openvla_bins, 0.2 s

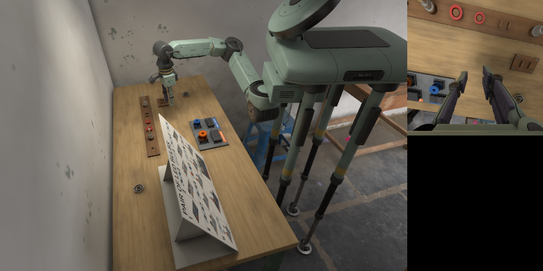R -162 -172 1226, 4 76 65, -44 -57 70, 32. Base. Camera 1657, -3 -76 -65

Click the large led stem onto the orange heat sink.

91 109 144 129 136 136 67 128 128 128
